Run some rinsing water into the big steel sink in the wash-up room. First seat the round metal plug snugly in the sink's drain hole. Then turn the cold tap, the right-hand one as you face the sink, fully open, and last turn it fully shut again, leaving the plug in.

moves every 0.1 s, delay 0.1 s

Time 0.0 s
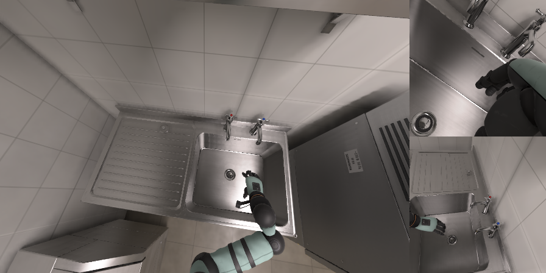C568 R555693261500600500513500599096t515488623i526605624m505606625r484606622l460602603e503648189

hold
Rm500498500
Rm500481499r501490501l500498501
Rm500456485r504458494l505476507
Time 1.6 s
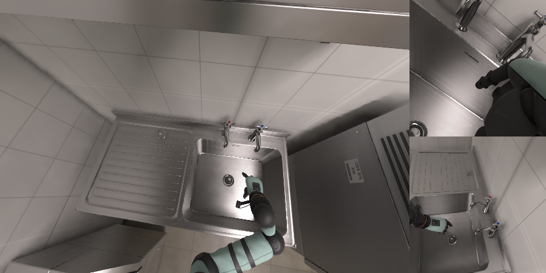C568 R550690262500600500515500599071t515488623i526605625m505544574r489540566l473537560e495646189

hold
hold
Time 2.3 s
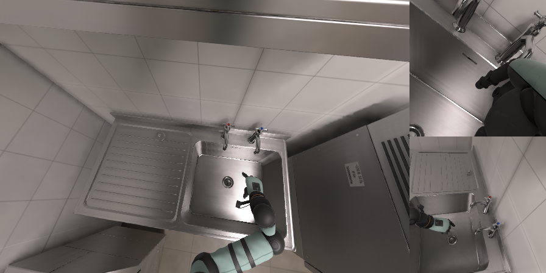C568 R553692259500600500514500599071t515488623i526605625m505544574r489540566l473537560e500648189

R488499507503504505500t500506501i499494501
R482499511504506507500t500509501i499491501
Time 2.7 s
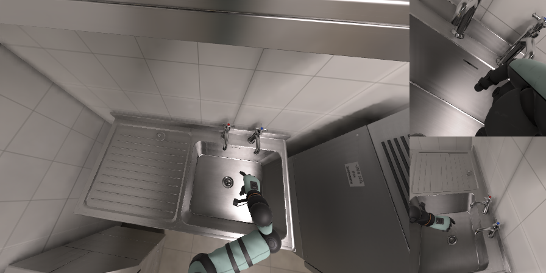C568 R548691262494600504520498598062t515494624i525599626m505544574r489540566l473537560e497648188

R471498517507510512500t500511500i499490500
R469498518507511513500t500511500i499490500
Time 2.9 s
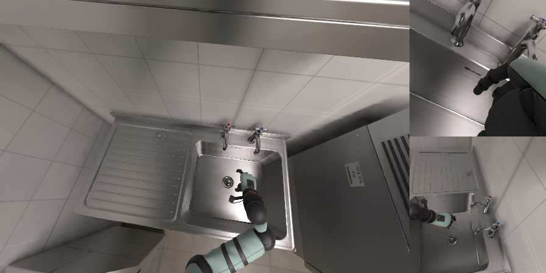C568 R543691266487599509527495596053t515500624i525592626m505544574r489540566l473537560e494648186

R469498518507511513500t500512500i499489500
R469498519508511513500t500511500i499489500
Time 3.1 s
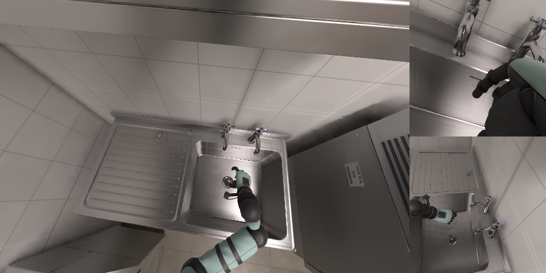C568 R535690270478596515535493593043t515507624i524586626m505544574r489540566l473537560e490648184

R469498519508511512500t500504500i500496500r500500499
R469499518508511512500t500513499i499488498m500500497r500500497l500501498
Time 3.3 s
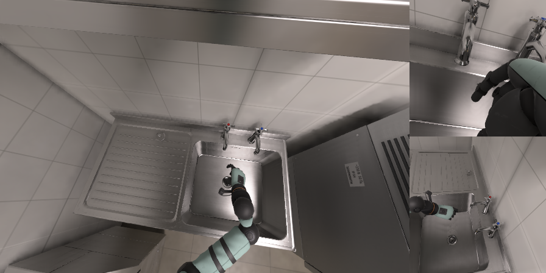C568 R528690275470593523543492590033t515514624i523579626m505544574r489540566l473537560e486648181

R469499518508511513500t500498500i500498500m500499500r500500499l500501500
R468499519508511513500t500501500i500499500m500500501r500500501
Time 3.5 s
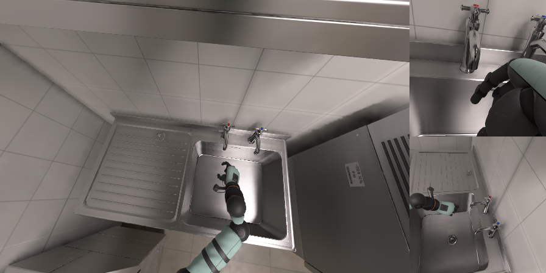C568 R521689279463588530551492585028t515517624i523576626m505544574r489540565l473537559e483647177

R467499519507511512500l500500501
R465499520506509510500t500501500i500501500
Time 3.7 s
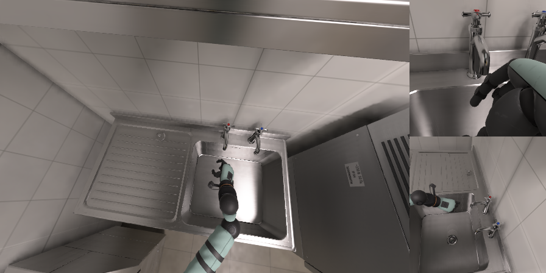C568 R514689284458582539559493580025t515517624i523573625m505543574r489540565l473538559e482646173

R463500522505507509500
R461501524504505507500
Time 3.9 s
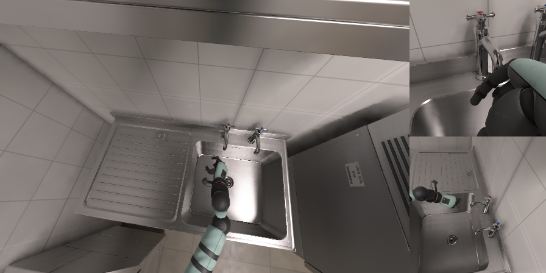C568 R506688288454577545565495576026t515518624i523574626m505544575r489540566l473538559e483646169

R459502525502503505500
R458502526500500502500
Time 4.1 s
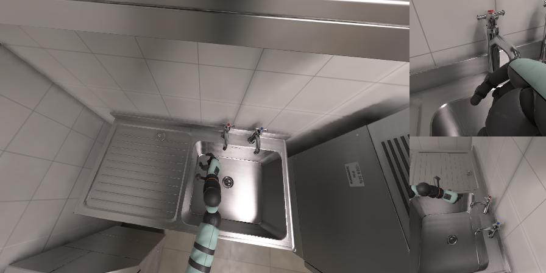C568 R497688294451572549568497573026t515518624i523574626m505544575r489540566l473538559e487646168

R457503527499498499500
R456505528497495497500
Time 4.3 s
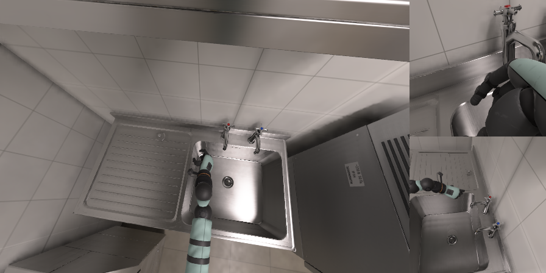C568 R488689300450571549569498573026t515518624i523574626m505544575r489540566l473538559e491647171

R456505529495492495500
R456505530494490493500
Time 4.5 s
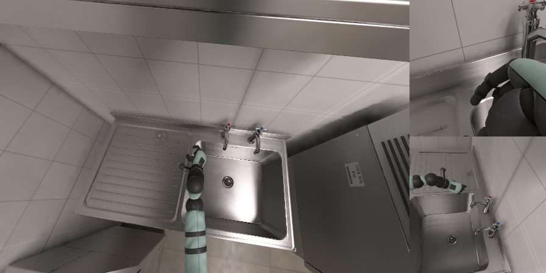C568 R478690306450573546566498575026t515518624i523574626m505544575r489540566l473538559e493648178

R455506529493489492500
R456506529493489492500
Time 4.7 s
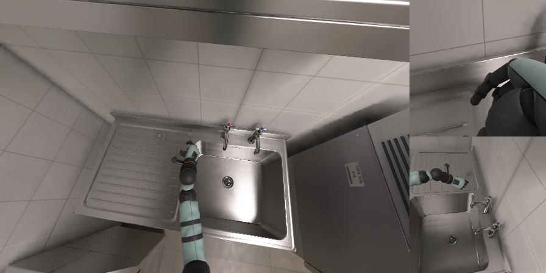C568 R468692312451578539560498580026t515518624i523574626m505544575r489540566l473538559e492648187

R456506529492489491500
R458505527493489491500
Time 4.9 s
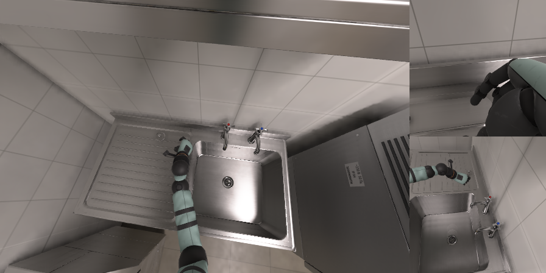C568 R458693318453583531553499585026t515518624i523574626m505544575r489540566l473538559e489647198

R461504525494490492500
R467505521494491494500
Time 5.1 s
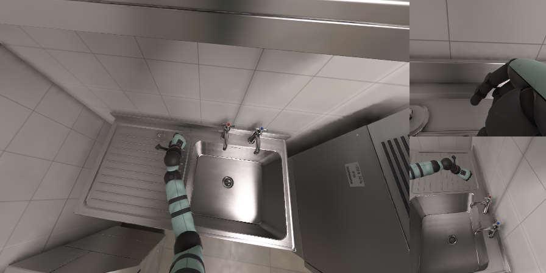C568 R449694324456587522546500589026t515518624i523574626m505544575r489540566l473538559e484645208

R471504519495492495500
R479503514496495496500
